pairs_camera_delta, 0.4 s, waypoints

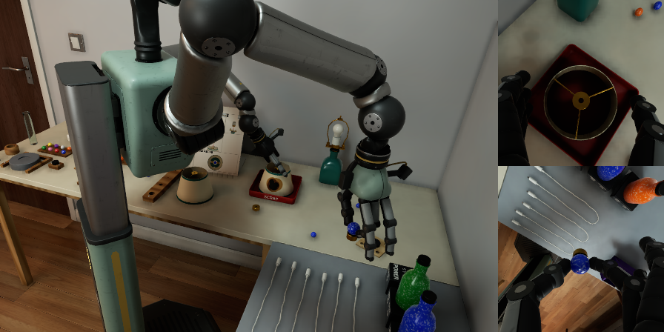R 215 121 738, -5 88 48, 37 46 -81, 20, tips 0 -21 144, 23 78 145, 0 17 146, -23 77 145. L 119 -6 1491, 51 66 55, 28 48 -83, 126, tips 0 74 145, 23 -70 147, 0 -71 147, -23 -72 146. Base. Camera 826, 5 -88 -48

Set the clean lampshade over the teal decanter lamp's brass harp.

R: position x=+0 y=+0 z=+0 grip=-14 thumb thumb_x=+0 thumb_y=+15 thumb_z=-6 index index_x=+0 index_y=+0 index_z=+0 middle middle_x=+0 middle_y=-21 middle_z=-9 ring ring_x=+0 ring_y=+1 ring_z=+0 | L: position x=-11 y=-31 z=-57 rotation rx=-0.1 ry=+3.4 rz=+1.9 thumb thumb_x=+0 thumb_y=-1 thumb_z=+0 index index_x=+0 index_y=+0 index_z=+0 middle middle_x=+0 middle_y=+1 middle_z=+0 ring ring_x=+0 ring_y=+0 ring_z=+0 | base forward=+0 left=+0 turn_left=+0.0
